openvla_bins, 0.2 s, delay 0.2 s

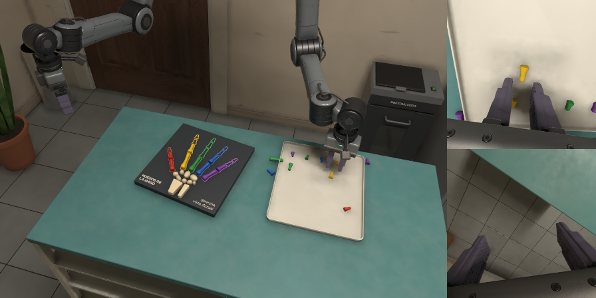R -495 -150 1131, 0 70 71, 46 63 -62, 94. L 349 49 1137, 0 70 72, -92 -28 27, 26. Base. Camera 892, 0 -70 -72

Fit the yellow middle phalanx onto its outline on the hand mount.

128 128 128 128 128 128 255 128 132 133 128 128 128 72 128 128 128
